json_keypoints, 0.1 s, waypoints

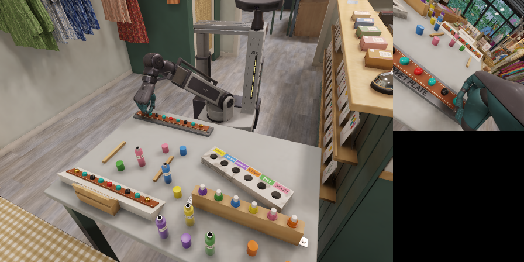R 509 -202 25, 0 1 -100, 100 -10 0, 0, tips 17 42 102, 20 52 102, 7 33 70, -8 29 64, -17 31 56. Base. Camera 1221 309 581, -73 -29 -62, -34 94 -5
{"arm": {"points": [508.9, -203.1, 145.1, 498.9, -201.0, 25.1, 518.8, -203.0, 25.1], "thumb": [17.0, 41.8, 102.0], "index": [20.3, 51.5, 101.6], "middle": [6.7, 32.7, 70.0], "ring": [-7.6, 29.0, 64.0], "little": [-17.2, 30.9, 56.5]}, "base": [0.0, 0.0, 0.000]}

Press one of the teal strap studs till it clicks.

{"arm": {"points": [508.3, -202.3, 131.5, 497.6, -200.7, 11.5, 518.5, -202.5, 11.5], "thumb": [18.0, 43.7, 102.2], "index": [20.6, 49.7, 100.1], "middle": [6.7, 33.4, 76.0], "ring": [-8.7, 29.7, 67.6], "little": [-16.1, 30.8, 62.1]}, "base": [-0.3, 0.4, 0.000]}
